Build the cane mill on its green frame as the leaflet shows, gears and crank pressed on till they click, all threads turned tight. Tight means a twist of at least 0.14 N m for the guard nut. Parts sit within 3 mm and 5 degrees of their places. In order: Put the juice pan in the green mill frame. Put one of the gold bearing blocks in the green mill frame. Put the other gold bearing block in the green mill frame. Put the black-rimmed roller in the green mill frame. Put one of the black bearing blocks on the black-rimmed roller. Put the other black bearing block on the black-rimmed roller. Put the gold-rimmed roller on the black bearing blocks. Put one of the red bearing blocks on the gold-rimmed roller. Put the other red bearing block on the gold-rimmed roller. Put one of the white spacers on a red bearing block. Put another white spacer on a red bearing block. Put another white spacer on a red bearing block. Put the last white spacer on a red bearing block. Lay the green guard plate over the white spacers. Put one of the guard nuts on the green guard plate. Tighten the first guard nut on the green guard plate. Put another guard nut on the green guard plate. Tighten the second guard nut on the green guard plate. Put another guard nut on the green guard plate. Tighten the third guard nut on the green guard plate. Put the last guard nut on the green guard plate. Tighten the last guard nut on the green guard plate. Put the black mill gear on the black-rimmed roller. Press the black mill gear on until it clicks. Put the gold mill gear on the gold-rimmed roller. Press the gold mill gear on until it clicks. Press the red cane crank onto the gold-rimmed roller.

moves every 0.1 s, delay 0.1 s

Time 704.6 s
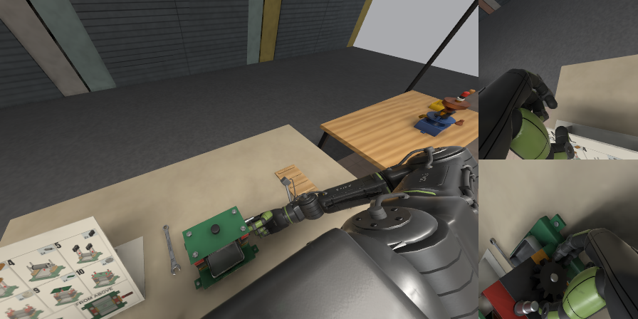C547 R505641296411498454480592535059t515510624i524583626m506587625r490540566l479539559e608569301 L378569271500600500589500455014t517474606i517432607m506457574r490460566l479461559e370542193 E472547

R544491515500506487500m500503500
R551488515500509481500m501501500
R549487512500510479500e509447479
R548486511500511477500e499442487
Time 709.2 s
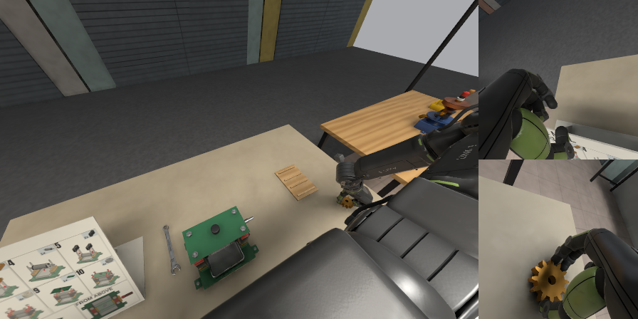C547 R612654328500600500600500493048t515512624i524577626m507573626r490540566l479539560e609540299 L378569271500600500589500455014t517474606i517432607m506457574r490460566l479461559e370542193 E472547

Rt502530494i499485497m499488495r500500497l500500497
Rt503536490i498483496m499483493
R500494500t503534491r500500497l501500497
R500489499t503535490i499482496m499481493r500500497
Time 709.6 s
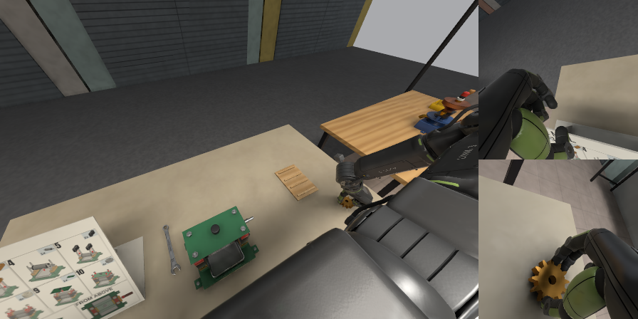C547 R612654328500600500600500493040t515517624i523573625m506572625r490540563l479539557e609541299 L378569271500600500589500455014t517474606i517432607m506457574r490460566l479461559e370542193 E472547

R500483499l501501498
R500481499m499482494r500500497l500500498
R500482499
R499487499r500501497l500500498
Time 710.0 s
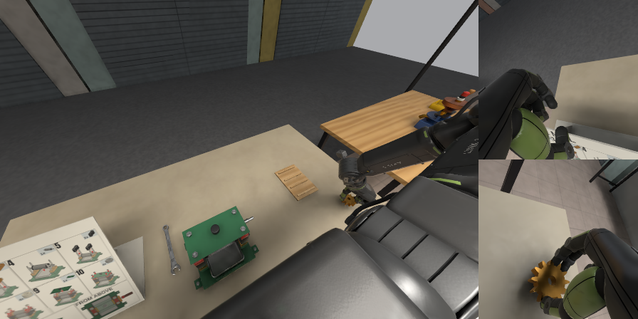C547 R612648328500600500600500493040t515517624i523572625m507571625r490540560l479540555e607534299 L378569271500600500589500455014t517474606i517432607m506457574r490460566l479461559e370542193 E472547

hold
hold
R497498499499500501500r499501498l500501499
R484495496493503505500
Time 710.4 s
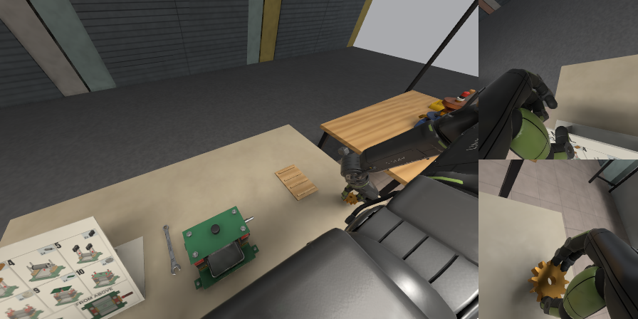C547 R612645328500600500600500493040t515517624i523572625m507571625r490541558l479540553e606531299 L378569271500600500589500455014t517474606i517432607m506457574r490460566l479461559e370542193 E472547

R468491493487507509500
R453489490482511513500t503536489r500502499l500501499
R444488487478513516500
R439488486476514518500
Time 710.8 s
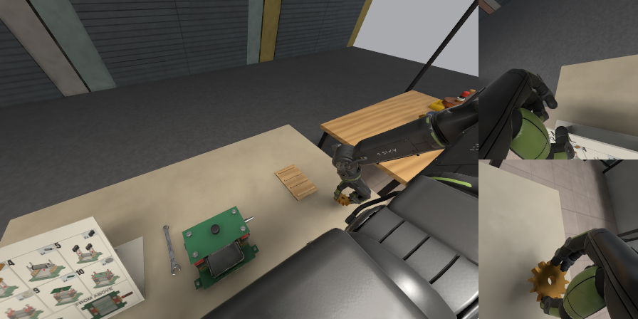C547 R599642325486598483598511482040t515517624i523572625m507571625r490542556l478541552e607533299 L378569271500600500589500455014t517474606i517432607m506457574r490460566l479461559e370542193 E472547

R439490485476514519500
R441490484477514519500
R442490484477513518500e505583490
R441490484477513518500e494574496
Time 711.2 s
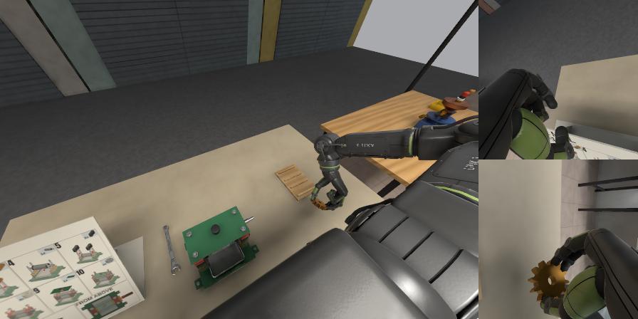C547 R571637317455578457586525456039t514517624i523572625m507571625r490543556l478541551e612554298 L378569271500600499589500455014t517474606i517432607m506457574r490460566l479461559e370542193 E472547

R438490483477513518500e485552505
R438490482476514518500e483535509
R439491482476514518500e483533506
R440492482477514518500
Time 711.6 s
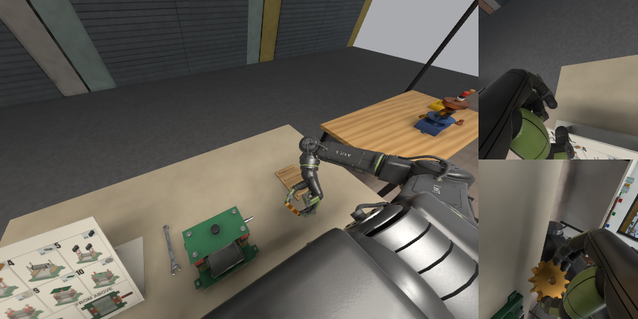C547 R543631309428544446568526431039t515517624i523572625m507571625r490543556l478541551e607579298 L378569271500600500589500455014t517474606i517432607m506457574r490460566l479461559e370542193 E472547

R443492482478513517500
R457494485483510513500
R471496490489508509500
R486498495494505504500
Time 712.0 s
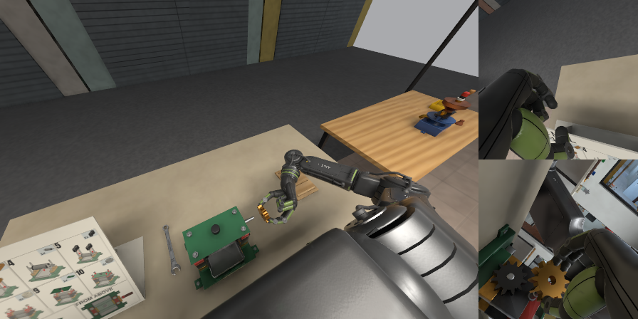C547 R520627303413509452549515414039t515517624i523572625m507571625r490543556l478541551e599595298 L378569271500600499589500455014t517474606i517432607m506457574r490460566l479461559e371542193 E472547

R496499497
hold
hold
hold
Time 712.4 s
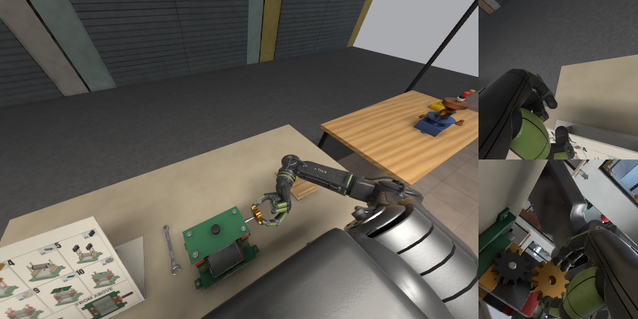C547 R516626302411503455545512411039t515517624i523572625m507571625r490543556l478541551e598597297 L378569271500600500589500455014t517474606i517432607m506457574r490460566l479461559e371542193 E472547

R499499498499499501500
R498500497498498501500
R496500496498499501500
R495499496499499500500
R494498495
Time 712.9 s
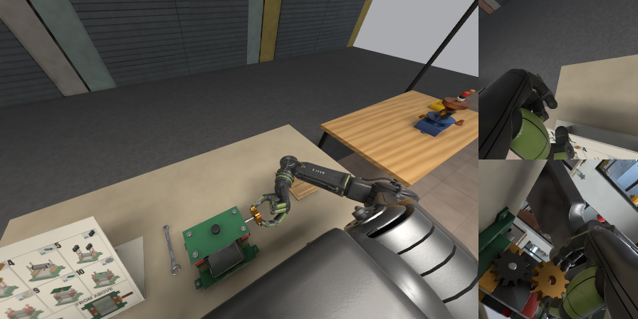C547 R515626301411501454546511412039t515517624i523572625m507571625r490543556l478541551e597599297 L378569271500600500589500455014t517474606i517432607m506457574r490460566l479461559e371542193 E472547

R494498495500500500500
R494499495
R494499496
R495499496
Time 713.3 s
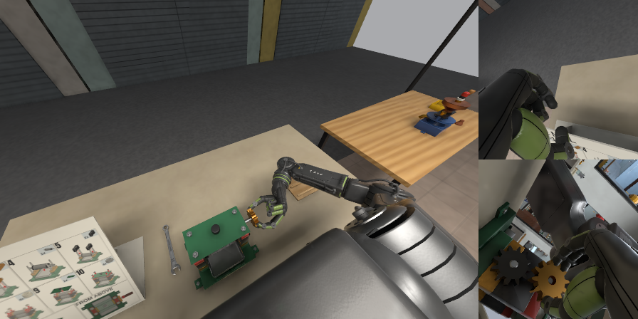C547 R512626299412501453547510412039t515517624i523572625m507571625r490543556l478541551e596600297 L378569271500600500589500455014t517474606i517432607m506457574r490460566l479461559e371542193 E472547

R496499496
R497499497
R498498498
hold
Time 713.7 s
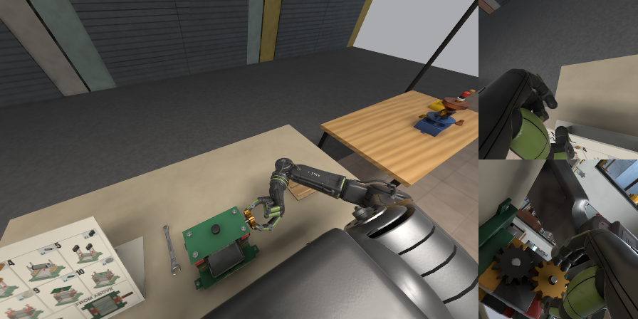C547 R510626298412501453547510412039t515517624i523572625m507571625r490543556l478541551e595601297 L378569271500600500589500455014t517474606i517432607m506457574r490460566l479461559e371542193 E472547

R500499499
hold
hold
R500499499500500501500
R499499499
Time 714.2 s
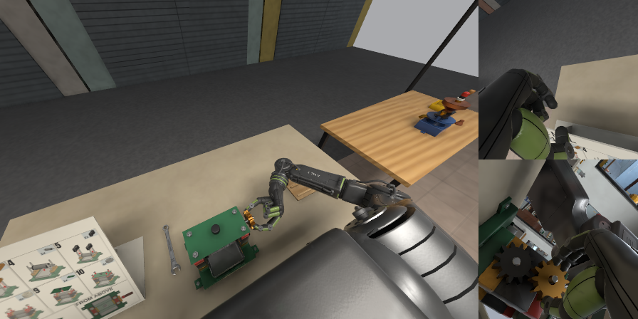C547 R509626298412501453547510412039t515517624i523572625m507571625r490543556l478541551e595601297 L378569271500600500589500455014t517474606i517432607m506457574r490460566l479461559e371542193 E472547

R498500498
R497499497
R496499497
R495499496
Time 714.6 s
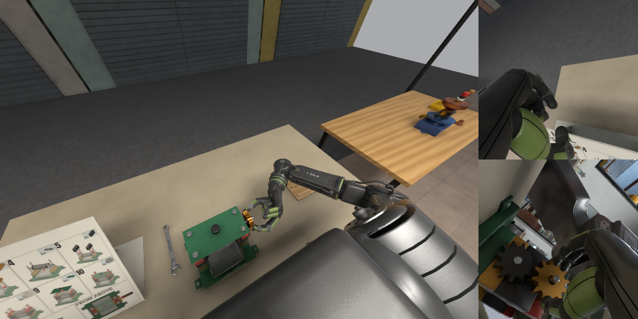C547 R508626297412500453546510412039t515517624i523572625m507571625r490543556l478541551e594602297 L378569271500600500589500455014t517474606i517432607m506457574r490460566l479461559e371542193 E472547

R496499497
R498499498
R499499498
hold
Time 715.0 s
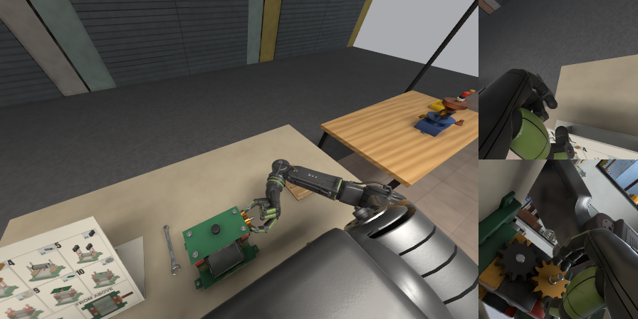C547 R507626297412500453547510412039t515517624i523572625m507571625r490543556l478541551e594602297 L378569271500600500589500455014t517474606i517432607m506457574r490460566l479461559e371542193 E472547

hold
hold
R499498499t505549479i498476493m498475490
R498498498t507555473i497472490m498472487
R498499498t507558470i497469489m499468485
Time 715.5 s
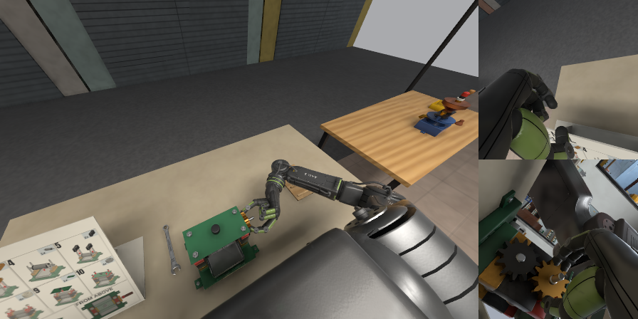C547 R506626296412501453547510412039t515518624i523572625m505571625r490543556l478541551e593603297 L378569271500600500589500455014t517474606i517432607m506457574r490460566l479461559e371542193 E472547

R498499497t504546482i499476493m501475490
Rt499517497i501492499m504491498
Rt498499500i502502500m501502500
Rt498497500i502504500m501504500
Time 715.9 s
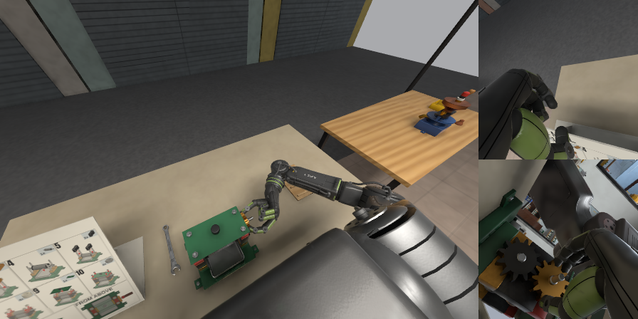C547 R505626296412500453546510412040t516517624i521572625m505570626r490543556l478541551e593603297 L378569271500600499589500455014t517474606i517432607m506457574r490460566l479461559e370542193 E472547

Rt499496500i501505500m500506500
Rt499494500i501509500m501511500r500498504l500500503
R500499499i501508500l500499503
Rt500498500i501503500m501504500r500498507l501498506
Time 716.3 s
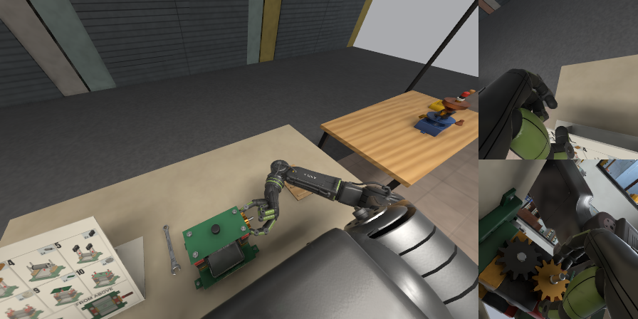C547 R505626296412500453546510412054t515511625i523580625m505580626r490542558l478541553e593603297 L378569271500600500589500455014t517474606i517432607m506457574r490460566l479461559e371542193 E472547

R502499500t500501500r500500504l500499503
R505499501t500502500r500500504l500500503
R508500503t500502500l500500502
R508500503r500500502
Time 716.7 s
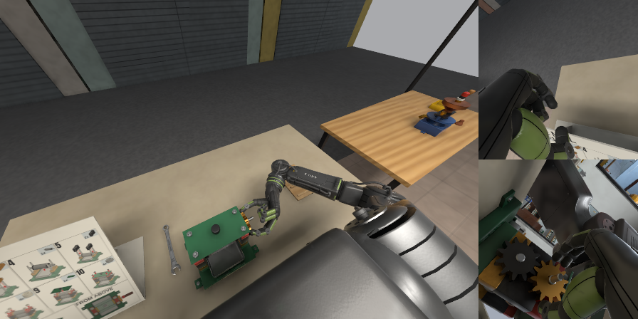C547 R506626296412500453546510412056t515511624i524582625m506582626r490541564l478540557e593603297 L378569271500600500589500455014t517474606i517432607m506457574r490460566l479461559e371542193 E472547

R507499503r500500502
Rl501500501
Rr500499501
Rt500506500i500494500m500493500l501499501
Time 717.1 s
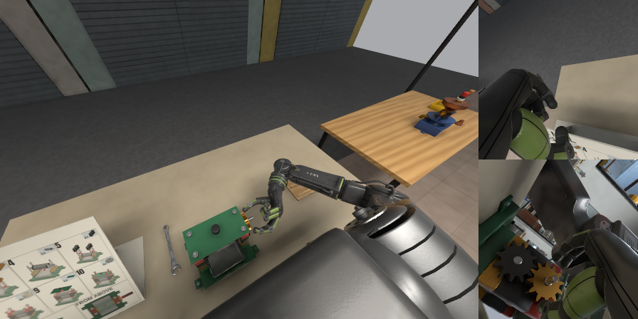C547 R509626298412500453546510412055t515512624i524582625m506582626r490541566l479540559e594601297 L378569271500600500589500455014t517474606i517432607m506457574r490460566l479461559e371542193 E472547

Rt500512500i500488500m500487500
Rt500512500i500488500m500487500
Rt500510500i500495500m500494500
Rt500503500i500495500m500496500
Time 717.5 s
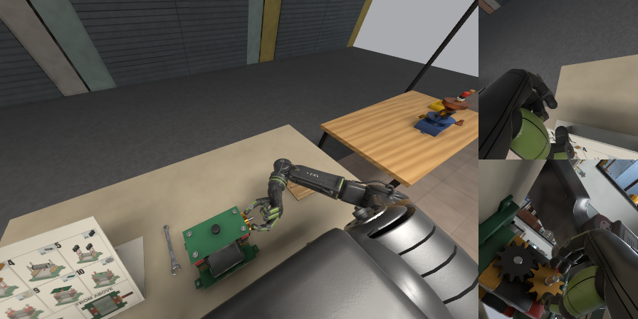C547 R509626298412500453546510412031t515523625i524570626m506569626r490540566l479539560e594602297 L378569271500600500589500455014t517474606i517432607m506457574r490460566l479461559e371542193 E472547

Rt500503500
Rt501510497i499493498m500493497r500500499l500500499
Rt500501499i500499499m500499499r500501500l500501500
Rt500499500i500501500m500501500r500501500
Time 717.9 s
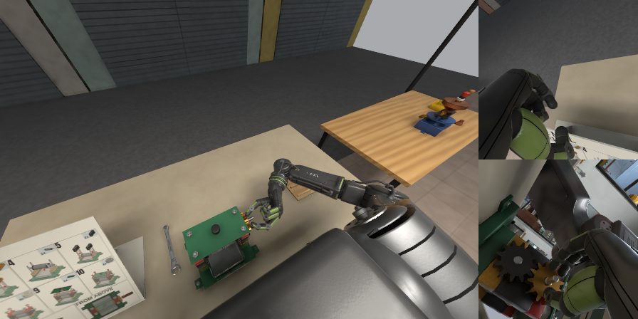C547 R508626298412500453546510412018t516531623i523564624m506564624r490540566l479539559e594602297 L378569271500600500589500455014t517474606i517432607m506457574r490460566l479461559e371542193 E472547

R498500498l500500501
R495499496
R494499495r500499500
R493499495
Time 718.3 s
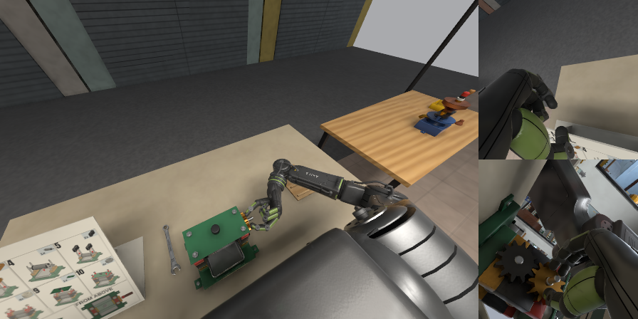C547 R508626297412501453546510412023t515527624i523566625m506566625r490541566l479539560e594602297 L378569271500600499589500455014t517474606i517432607m506457574r490460566l479461559e370542193 E472547

R492498494m500501501
Rt500505499i500499500m500499500r500500499l500500499
Rt501513497i499495499m500495499r500500497l500500497
Rt502521494i499491498m500491497l501500497
